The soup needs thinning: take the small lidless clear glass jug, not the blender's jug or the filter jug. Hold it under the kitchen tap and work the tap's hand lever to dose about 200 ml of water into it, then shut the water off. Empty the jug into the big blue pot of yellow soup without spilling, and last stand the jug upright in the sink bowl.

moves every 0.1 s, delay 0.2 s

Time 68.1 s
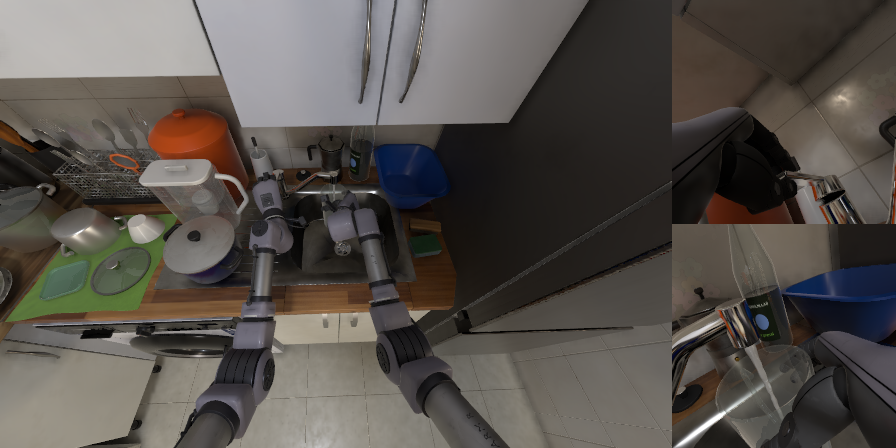C554 R498650385451564559577500564083t515498625i525597626m505594626r485590622l463590609e533629265 L446632390479544587518589459003t514460624i521442625m505441625r489446622l470445610e455632256 E495554

Ri505487502m498480498r496498500
Ri505487502m498480498r496497500
Ri505487502m498480498r496497500
Ri505487502m498480498r496497500
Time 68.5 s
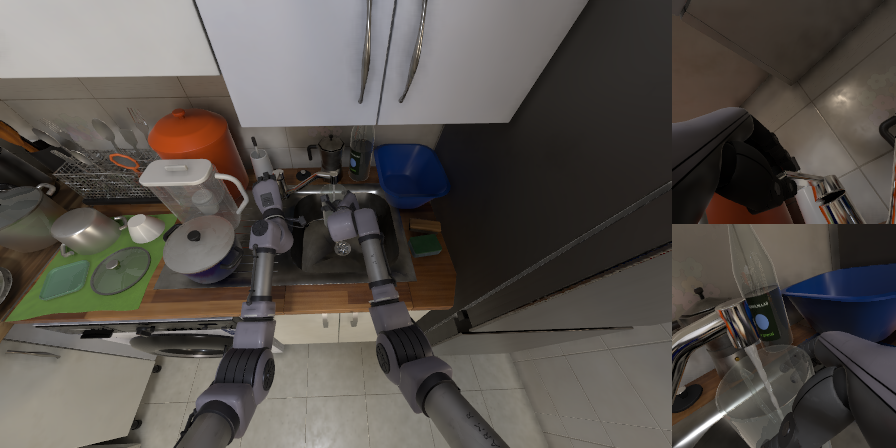C554 R498650385451564559577500564083t515498625i525597626m505594626r485590622l463590609e533629265 L446632390479544587518589459003t514460624i521442625m505441625r489446622l470445610e455632256 E495554

Ri505487502m498480498r496497500 L500500502t504483494m500507497
Ri505487502m498480498r496497501
Ri505487502m498480498r496497501
Ri505487502m498480498r496497500
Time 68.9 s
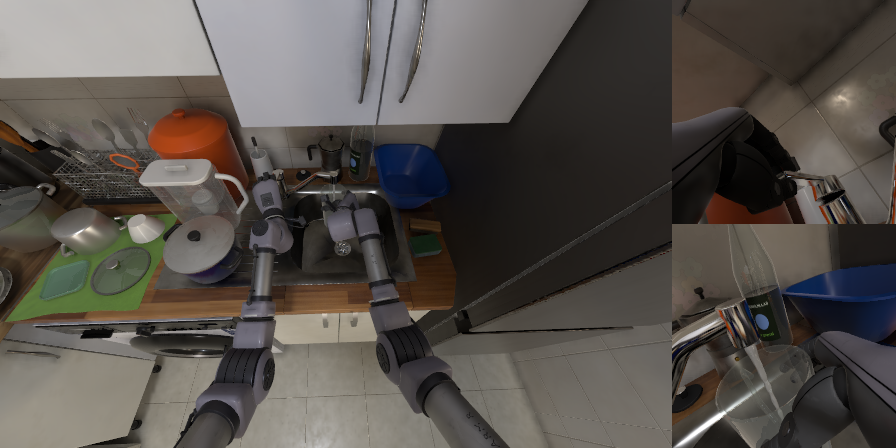C554 R498650385451564559577500564083t515498625i525597626m505594626r485590622l463590609e533629265 L446632390479544587518589459003t514460624i521442625m505441625r489446622l470445610e455632256 E495554

Ri505487502m498480498r496499500
Ri505487502m498480498r496499500
Ri505487502m498480498r496497500
Ri505487502m498480498r496498500
